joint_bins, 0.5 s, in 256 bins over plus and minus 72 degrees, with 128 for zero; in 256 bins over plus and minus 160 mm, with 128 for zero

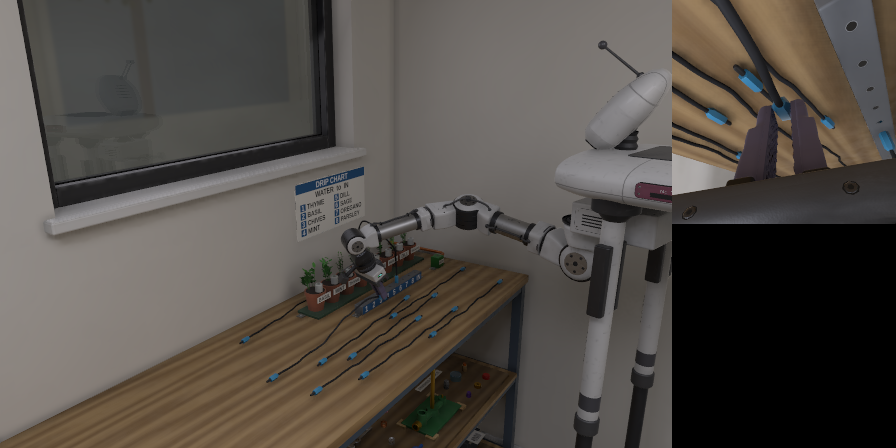R joints -2 103 -109 68 100 -104 -19, 761 250 938, -3 -47 -88, 100 -9 1, 13. Torso joints 650. Base. Camera -434 1386 1660, 75 -60 -28, -63 -77 -3

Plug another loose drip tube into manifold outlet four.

162 131 147 161 136 154 167 0 128 128 128 128
